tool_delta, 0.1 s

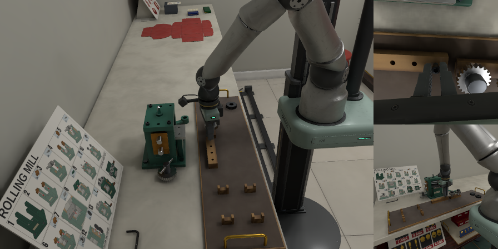R 38 660 905, 0 100 -1, -15 1 99, 12. Base. Camera 718, -4 56 83, 100 7 0

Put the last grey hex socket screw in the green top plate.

R505501476500500490488 B500500500
